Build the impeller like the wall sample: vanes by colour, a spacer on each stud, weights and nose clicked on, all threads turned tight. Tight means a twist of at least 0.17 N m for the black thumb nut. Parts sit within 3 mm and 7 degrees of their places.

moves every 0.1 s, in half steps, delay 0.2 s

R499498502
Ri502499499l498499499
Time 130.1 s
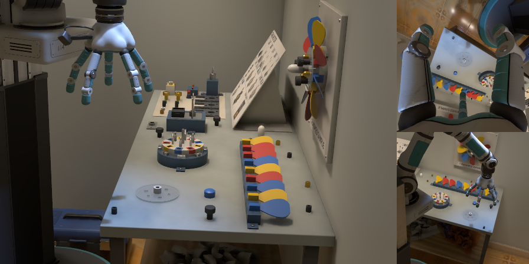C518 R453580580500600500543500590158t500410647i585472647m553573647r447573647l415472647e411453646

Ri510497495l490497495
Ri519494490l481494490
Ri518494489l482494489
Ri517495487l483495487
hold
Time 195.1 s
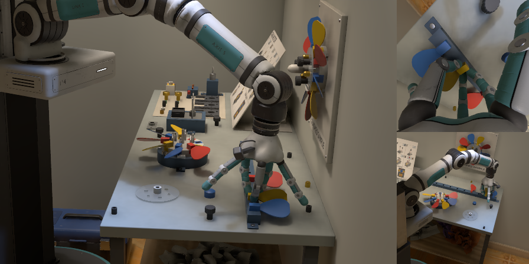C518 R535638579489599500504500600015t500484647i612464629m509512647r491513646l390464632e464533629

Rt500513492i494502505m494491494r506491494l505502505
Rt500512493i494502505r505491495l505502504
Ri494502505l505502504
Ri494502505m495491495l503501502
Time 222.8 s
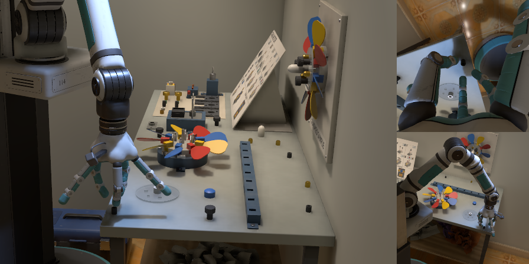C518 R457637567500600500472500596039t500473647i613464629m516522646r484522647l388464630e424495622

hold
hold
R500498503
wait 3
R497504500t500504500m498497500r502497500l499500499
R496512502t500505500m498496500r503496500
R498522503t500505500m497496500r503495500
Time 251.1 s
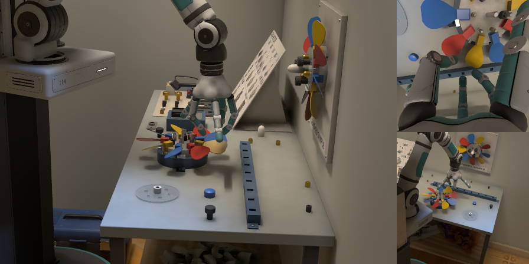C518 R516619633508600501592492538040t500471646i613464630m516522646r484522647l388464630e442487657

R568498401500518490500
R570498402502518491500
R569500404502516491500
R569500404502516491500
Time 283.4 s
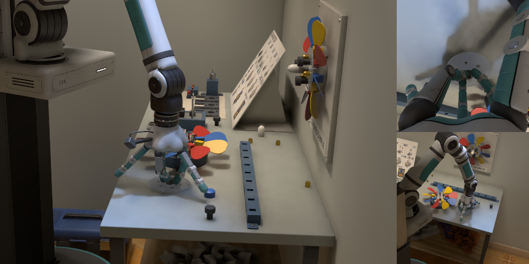C518 R484643605501600503535497593022t500507637i613463629m515519647r484519647l387463629e441494637

Rm493498498r507498498
R495496494t500499500
R492496487m493498498r507498498
R489496477
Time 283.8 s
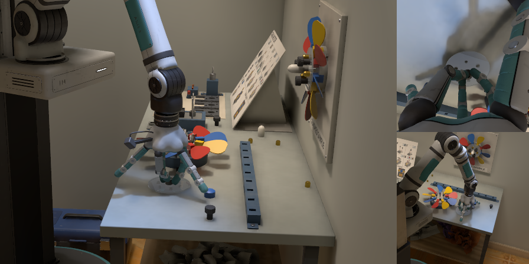C518 R483643605501600503535497593020t500507637i613463629m515518647r485518647l387463629e441494637

R487498470t500502499m498500499r503500499
R487500473m496500499r505501499
R491500481m495500498r505500498
Rt500501500m494499498r506499498
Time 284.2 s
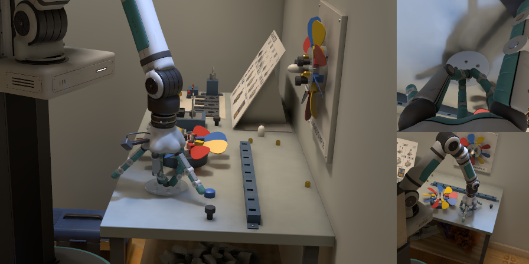C518 R481643600501600503535497593020t500507636i613463629m515519647r485518647l387463629e439495634

Rt500500501m493498498r507498498
R497498500t500498502
hold
Rt500499500m502502500r498502500
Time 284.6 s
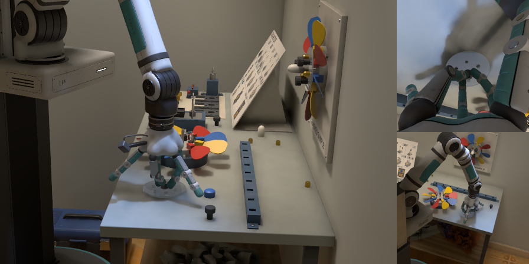C518 R481643598501600503535497593021t500508636i613463629m515519647r485519647l387463629e439495634

Rt500498500
Rm501502500
Rt500500499m501503500r499503500
Rt500501499
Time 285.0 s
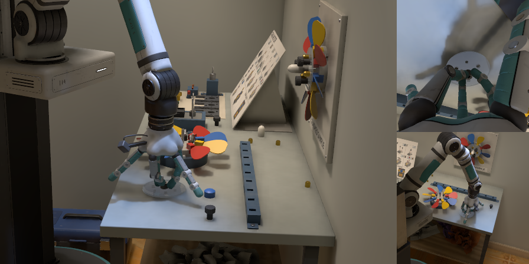C518 R481643598501600503535497593023t500506637i613463629m517520647r483520647l387463629e439495634

Rt500502499m502503500r499502500
Rr499502500
Rm501502500r499503500
Rm501502499
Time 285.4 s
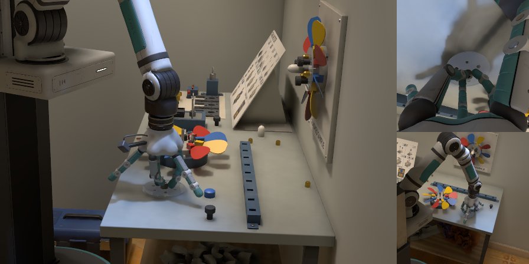C518 R481643598501600503535497593029t500508635i613463629m518524647r482523647l387463629e439495634

Rm501502499r499502499
Rr499502499
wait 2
R500496500
R500490500
R499482502
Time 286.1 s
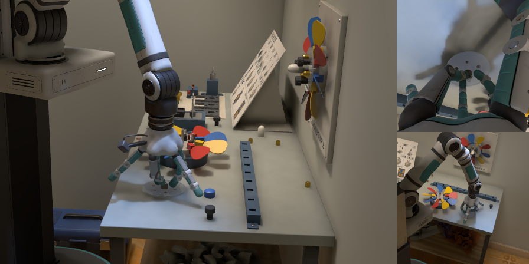C518 R481643598501600503535497593032t500508635i613463629m519526646r481526646l387463629e439495634

R497476500
R497478500
R497482500
hold
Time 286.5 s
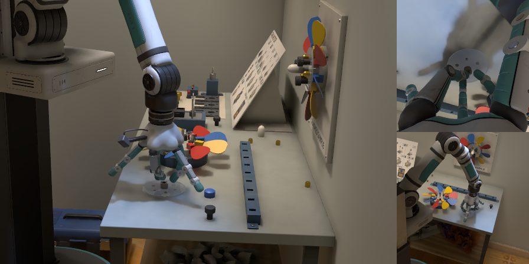C518 R481639598501600503535497593032t500508635i613463629m519526646r481526646l387463629e437492635

hold
hold
R500498500
R500496500500498500500t500486507m494493500r506492500
R500492503500488500500t500468511m496496500r503495500
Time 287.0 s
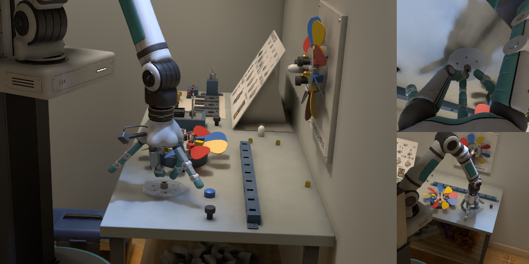C518 R481638598501600503535497593032t500508635i613463629m519526646r481526646l387463629e437492636

R500486507500474500500t500465509m499500500r500499500
R503490512498452499500t500473504m504505500r496505500
R505496516497432498500t500487501
R506498519496422499500
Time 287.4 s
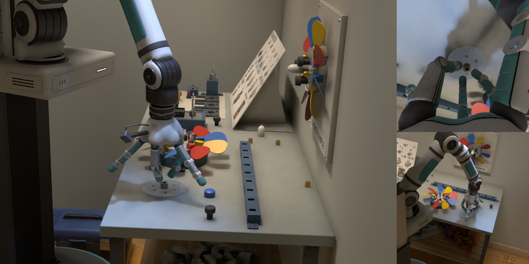C518 R481636599501600503522497598038t500475646i613463629m516523647r483522646l387463629e436491637

R504498518497424500500
R505498514497442500500
R501498508498464499500
R499498504500484500500
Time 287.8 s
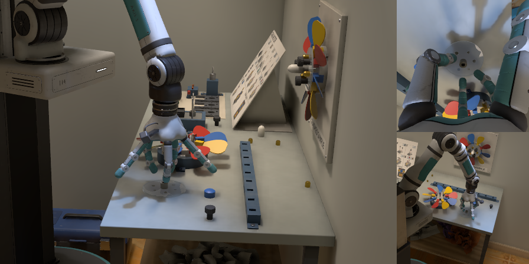C518 R483636603500600500464500593051t500467647i613463629m520527647r480527647l387463629e437490640

hold
hold
R498500499500506500500
R497498498500512500500
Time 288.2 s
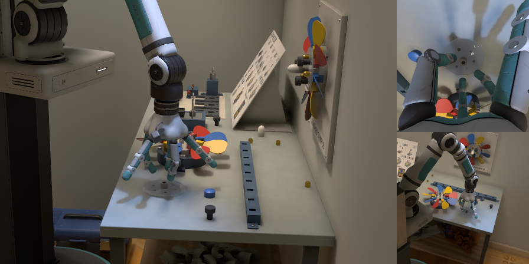C518 R483636604500600500457500590051t500467647i613463629m520527647r480527647l387463629e437490640

R497498498
hold
hold
R498504499500506500500t500504500m498497500r502497500
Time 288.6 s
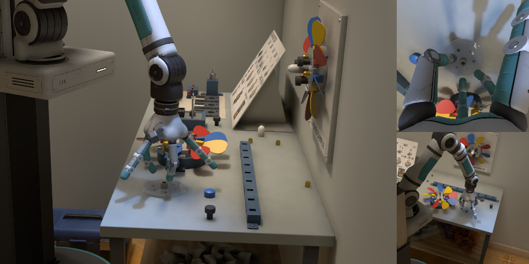C518 R483636603500600500462500592051t500467647i613463629m520527647r480527647l387463629e437490640

R497512498500510500500t500505500m497496500r503496500
R497522498t500505500m497496500r503496500
R498526499498502499500t500505500m497496500r503496500
R497526500t500505500m497496500r503496500
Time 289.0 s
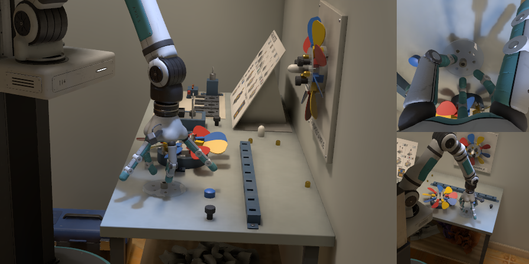C518 R483639603499600500466500594042t500472647i613463629m517524647r482523647l387463629e439492639

R497520500t500505500m497496500r503496500
R497510500t500505500m497496500r503496500
Rt500505500m497495500r503496500
Rt500505500m497496500r503496500
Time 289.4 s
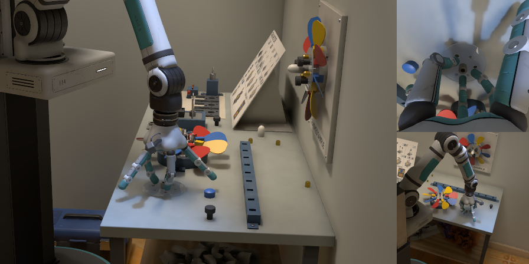C518 R482643603500600500466500594032t500477647i613463629m515520647r485520647l387463629e441494637

R500500500t500505500m496495500r504496500
Rt500505500m496495500r504496500
Rt500505500m496495500r503496500
Rt500505500m496495500r499500500
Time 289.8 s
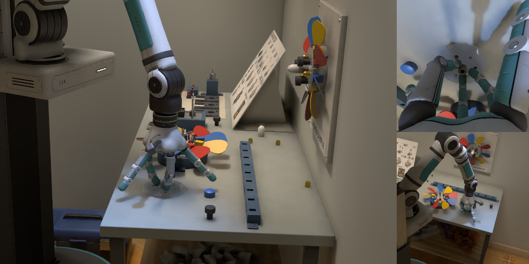C518 R483643603500600500466500594020t500483647i613463629m511515647r489515647l387463629e441494637

Rt500504498m497497498r502497498l501501501
Rt500509494i497501503m495493495r505493495l504501503
Rt500513491i494502506m493490492r508490493l506502506
Ri493502506r507491494l506502505
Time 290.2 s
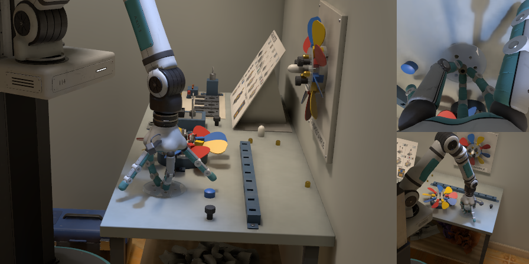C518 R483643603500600500466500594015t500485647i613463629m509513648r490513647l388464630e441494637

Ri493502506r506492495l506502505
Ri494502505l506502505
Ri494502505l506502505
R497490500l506502504
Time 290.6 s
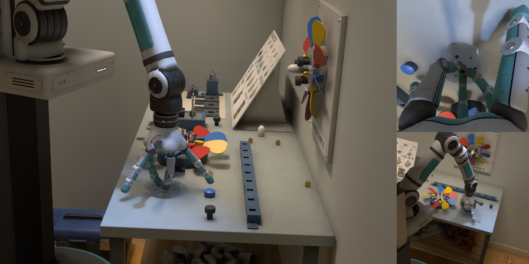C518 R483644603500600500466500594013t500486646i605466636m509512646r491512646l395466636e441494637

R497474500
R498452499
R500430500m494490494l504502502
R500418507500502500500l505502503
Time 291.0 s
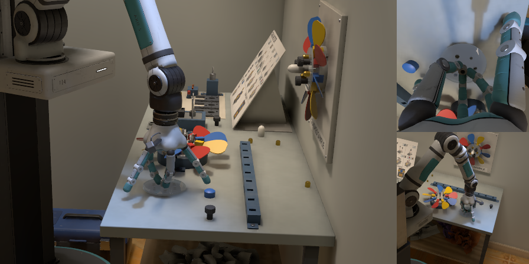C518 R482640603500600500466500594013t500486646i600467640m508512646r491512646l402468641e438491639

R501416518500504500500l506502503
R506428539502508501500
R513450567502514501500l504501502
R517472592500518500500
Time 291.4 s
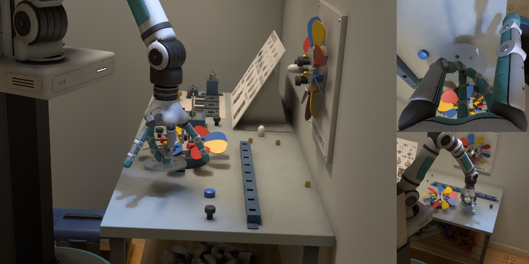C518 R483621607500600500469500595013t500486646i600467640m509512646r491512646l408470644e430482648

R520488607501522498500
R520496614501524498500
R520500614502524501500
R521500610502522501500
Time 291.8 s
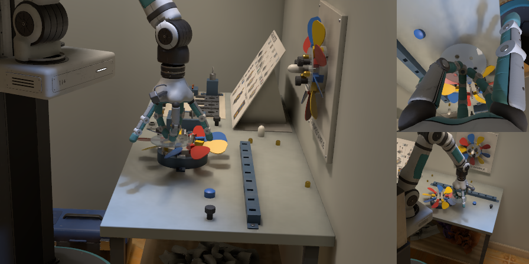C518 R487618626500600499483501598013t500486646i600467640m509512646r491512646l410471645e427478659

R519500601501520498500
R514498582501518498500
R508498556503512500500
R503502530503506500500
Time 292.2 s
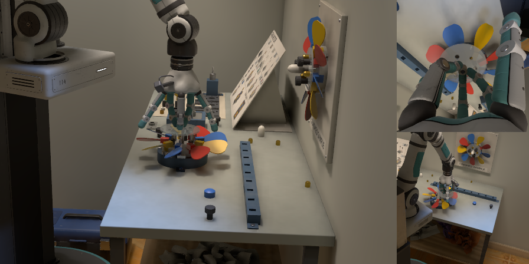C518 R492618651500600499500501600013t500486646i600467640m509512646r491512646l410471645e428477667

R500506510
R499508502
hold
hold
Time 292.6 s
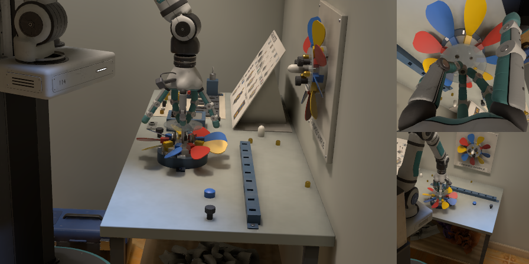C518 R492619655500600500503500600013t500486646i600467640m509512646r491512646l410471645e429478668

Rm494489493r507493495l501500500
hold
hold
hold
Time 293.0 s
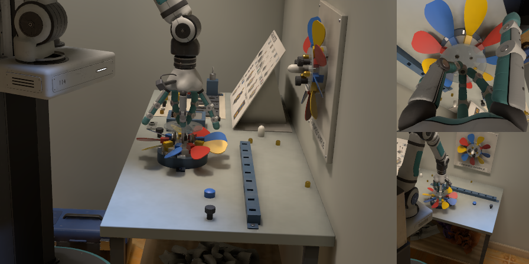C518 R492620655500600500503500600013t500486646i600467640m509512646r491512646l411471645e430478668

R497498498
hold
hold
hold
R498500499501498498500
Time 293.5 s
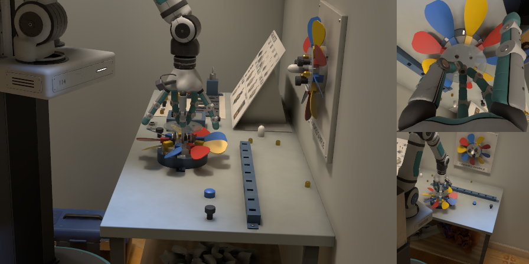C518 R492620655500600500503500600013t500486646i600467640m509512646r491512646l411471645e430478668

R497500498503494500500
R497502498
R497506498
R498510499
R498512499
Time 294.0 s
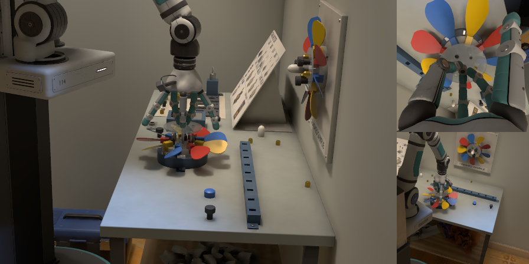C518 R492620655500600501500499600013t500486646i600467640m509512646r491512646l411471645e430478667

R498512499
R496512499
R496514499
R498514499
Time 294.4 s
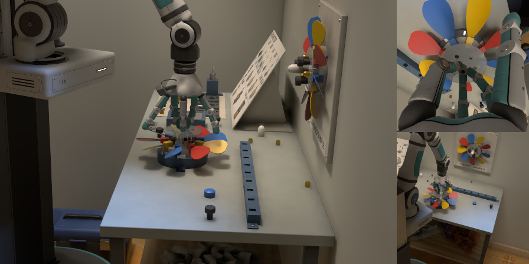C518 R492623655500600501500499600013t500486646i600467640m509512646r491512646l411471645e433479667

R498512499
R497512500
R497510500
R498506499
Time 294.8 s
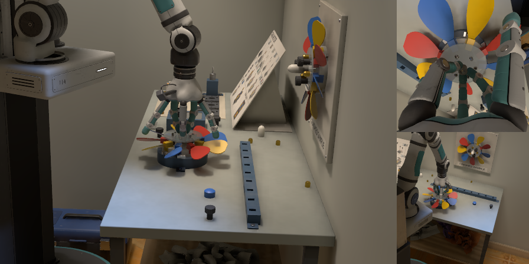C518 R492627655500600501500499600013t500486646i600467640m509512646r491512646l411471645e435481666

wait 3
Rt500506497m496494497r503496498
Rt500499500m500499500r500499500
Rm500501500r500501500
Rm501501500r500501500
Rt500499500r500501500
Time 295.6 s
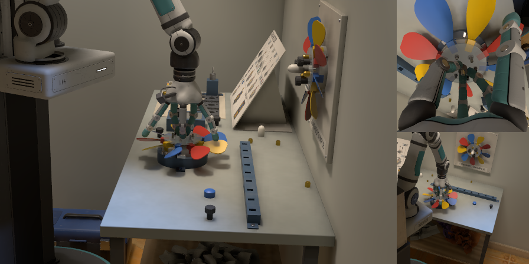C518 R492628655500600501500499600016t500485646i600467640m510513647r490514646l411471645e436481666

Rm501501500r499501500
Rt500494500i501500499m503505500r497504500l498500499
Rt500489500i507498495m506509500r494509500l488496494
Rt500485500i508498494m508512500r491512500l487496492
Rt500485501i509497493m508512500r491512500l487496492
R494498498t500486502i506498494m508510501l488496491
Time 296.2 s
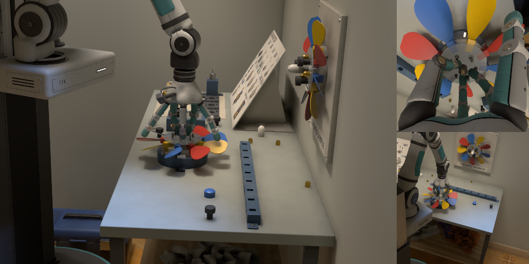C518 R493628655500600501500499600030t500478644i605466636m513519645r485520646l402468641e436481666

Rt500491503i505498495m504504501r500500501l488496491
Rt500498502m500498500r502498500l493498494
Rt500508498i502500498m496492498r505493498l501500501
Rt500514495i498501502m494489496r506491496l506502505
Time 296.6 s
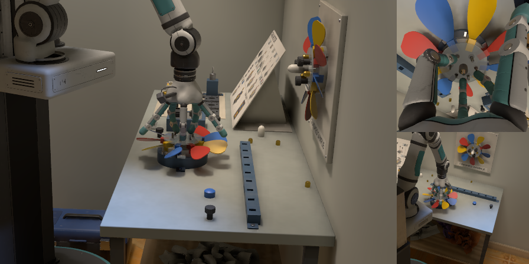C518 R493628655500600501500499600048t500468646i609465633m518527646r481526646l389464631e436481666

Ri496502504m494489496
Rt500508497i495501504r504495498l506502505
Rt500504499i495501503m498496499r503497499l506502505
R498496499t500503500i496501503m498497500r502497499l506502504
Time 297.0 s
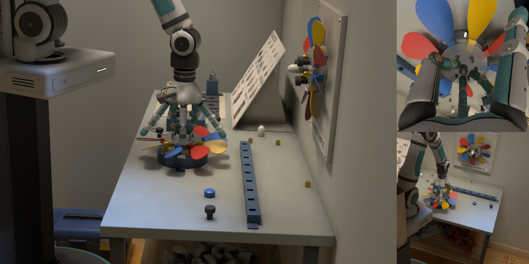C518 R492628655500600501500499600024t500482641i604466637m512517642r487518643l395466636e436481666

R498494499t500489506i507498494m505507505r495506504l493498494
R498488499l492497493
R498478499l490497492
R496474499t500493502i505498496m503504501l494498495
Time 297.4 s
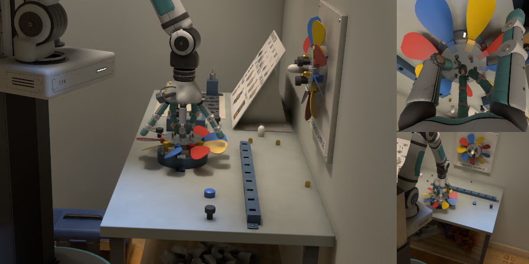C518 R492627655500600501500499600032t500478645i605466636m514519645r485520645l393465634e435481666

R496476499m501501500
R505482504501498498500t500499500i505498496
R514490511500494500500t500501500
R531496525500488500500i504499496
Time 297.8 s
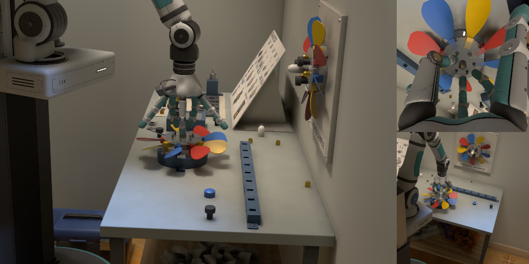C518 R493622656500600502499498600041t500471647i609464632m516523647r483522646l387463629e432479667

R552498544500480500500
R572500558500474500500
R582500568500468500500
R588498573500466497500
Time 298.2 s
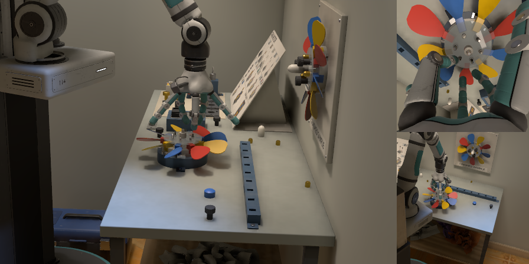C518 R506622666499600501483499599040t500472647i612463629m516523647r483522646l387463629e438482671

R590496574500466497500
R588498573501466498500
R589498571500468500500
R584508567500470500500
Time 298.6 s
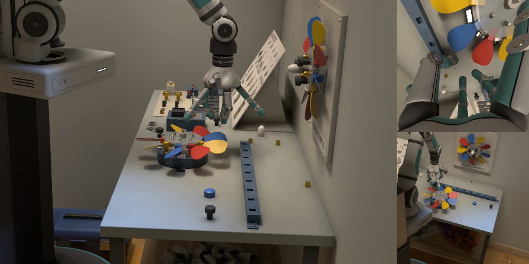C518 R523622681500600500461499592040t500472647i613463629m516523647r483522646l387463629e449489677

R577524564501472498500
R560544550501476498500
R539558531500484497500
R518556516500492497500
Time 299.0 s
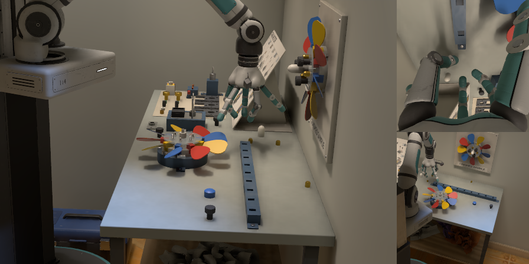C518 R540627694499600500443499582040t500472647i613463629m516523647r483522646l387463629e461502684

R504540505
R498520499
R498506499
hold
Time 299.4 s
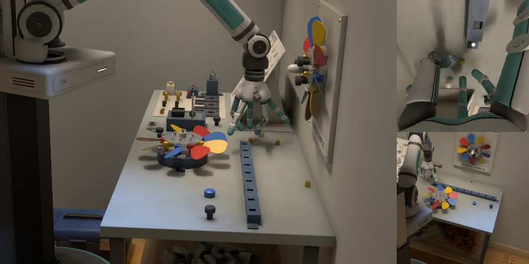C518 R543637696500600500440500580040t500472647i613463629m516523647r483522646l387463629e465508686

hold
hold
R498504499t500504500m498497500r502498500
R498512499t500505500m497496500r503496500
R498520499t500505500m497496500
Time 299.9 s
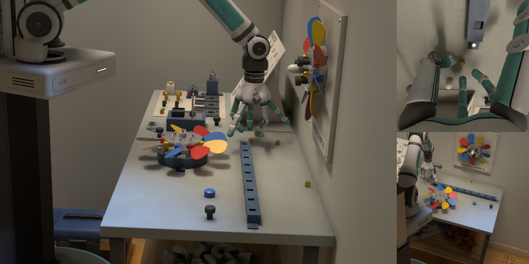C518 R543638697500600500440500580039t500473647i613463629m516522647r484522647l387463629e466509686

R498524499t500505500m497496500r503496500
R498524499t500505500m497496500r503496500
R498520499t500505500m497496500r503496500
R498510499t500505500m497496500r503496500
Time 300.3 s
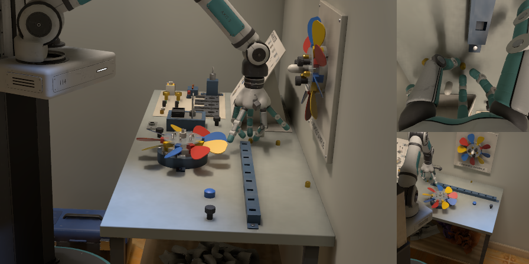C518 R543643696500600500440500580026t500480647i613463629m512517647r487517647l387463629e468512686

Rt500505500m497495500r503496500
Rt500505500m497496500r503496500
Rt500505500m497495500r503496500
Rt500505500m497495500r503495500
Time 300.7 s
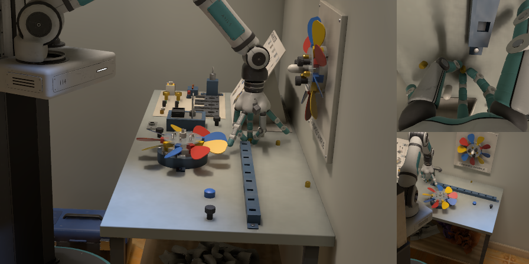C518 R543644696500600500440500580014t500486647i613463629m509512647r491513647l387463629e468513686

Rt500502499m499499499r501499499
R497496500t500506496i498501502m497496496r503496496l501500501
R498476499t500510493i495502505m494493494r506493494l504501504
R498448499t500512492i494502505m493491493r507491493l507502506
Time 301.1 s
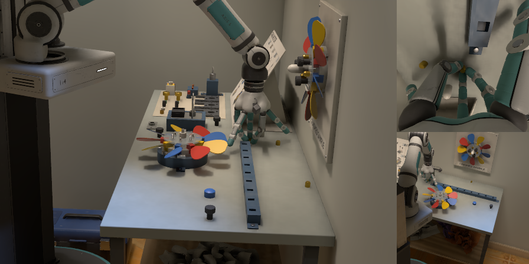C518 R543644696500600500440500580011t500488647i612463629m508511647r491511647l387463629e468513686

R498418499i494502505m494491494r507491494l507502506
R494404498t500511494i494502505l506502505
R486420489i494502505l506502505
R472448477i494502504l506502505
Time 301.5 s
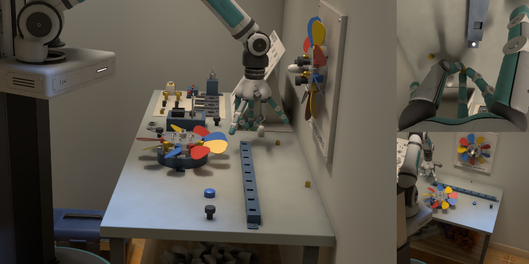C518 R543629696500600500440500580009t500489646i605466636m508510646r492511646l395465636e462504685

R451474456502502501500i494502504
R428490436500504500500i495502503
R410496423500506500500i494502504
R403498419500506500500
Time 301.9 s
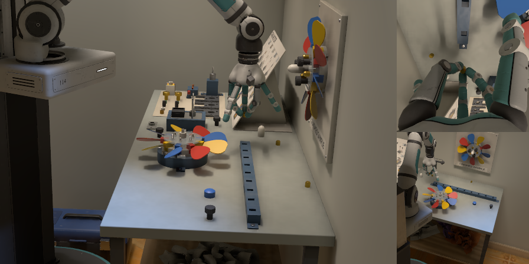C518 R533622687500600500441500581009t500489646i598468641m508510646r492511646l400467640e454494681

R403498416
R403498416499504502500
R408498422499506502500
R417498431
